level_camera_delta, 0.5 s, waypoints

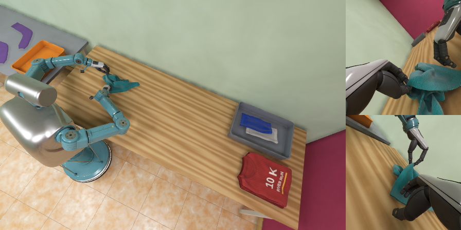R -436 1256 796, 1 99 17, 6 -17 98, 44, tips 15 17 124, 21 76 126, 4 76 125. L -461 1194 964, 42 91 1, -91 42 -3, 0, tips 15 -38 124, 23 -52 124, 5 -52 126. Base. Camera 1296, 7 90 44, 100 -8 0

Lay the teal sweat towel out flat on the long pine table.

R492507533485481500501t500500500i500501500m500500500 L500500500t503473488i497514493m500511494 B500500500
